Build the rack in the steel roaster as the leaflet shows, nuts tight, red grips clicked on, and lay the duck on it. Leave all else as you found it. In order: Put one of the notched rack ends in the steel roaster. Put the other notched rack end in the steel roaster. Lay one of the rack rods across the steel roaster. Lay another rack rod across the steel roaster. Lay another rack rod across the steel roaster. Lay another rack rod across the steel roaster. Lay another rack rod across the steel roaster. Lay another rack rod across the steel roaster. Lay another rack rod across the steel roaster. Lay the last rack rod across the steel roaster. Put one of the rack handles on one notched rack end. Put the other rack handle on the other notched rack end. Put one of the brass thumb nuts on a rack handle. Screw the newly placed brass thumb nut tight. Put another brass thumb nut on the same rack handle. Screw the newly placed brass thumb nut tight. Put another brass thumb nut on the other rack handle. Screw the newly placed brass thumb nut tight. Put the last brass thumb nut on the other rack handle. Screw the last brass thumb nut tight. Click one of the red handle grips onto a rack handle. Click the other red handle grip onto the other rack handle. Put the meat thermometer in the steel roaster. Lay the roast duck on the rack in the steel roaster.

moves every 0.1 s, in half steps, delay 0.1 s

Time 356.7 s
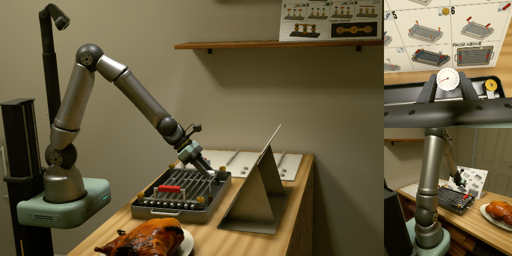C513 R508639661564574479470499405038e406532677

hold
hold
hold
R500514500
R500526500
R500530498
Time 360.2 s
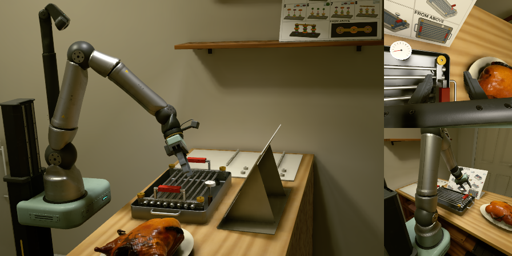C513 R486633644529581448488450415056e398529677

R440504446490474539469
R451508455501472543500
R454510462507472544500
R456512462507472546500
R454514458502472547500
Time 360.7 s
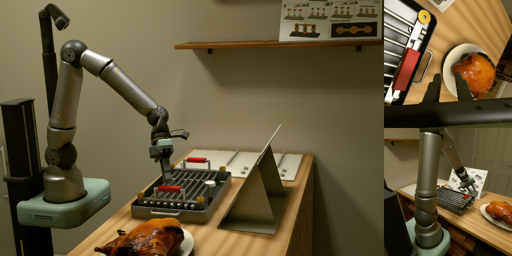C513 R469634630511585448529447420025e393528674

R455514454498472546500
R453514454495472546500
R453516452491472543500
R452516450487472542500
R454514448483472542500
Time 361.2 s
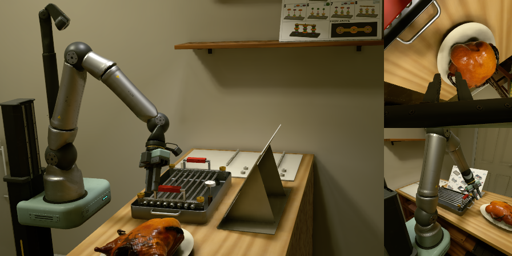C513 R456638617487583446568468435025e399530670

R454514446479472541500
R456512446475474539500
R457514450474474536500e533516483
R465516456472474534500e539520482
R474522463475478526500
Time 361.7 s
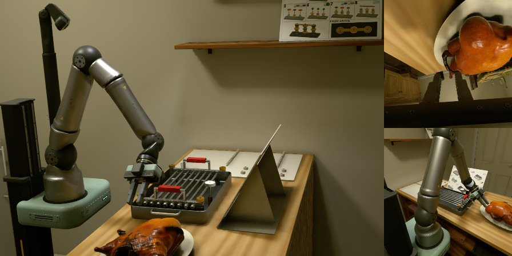C513 R444642603475562426591489460025e407533666

R485534479486488512500
R492534489
R495520495
hold
hold
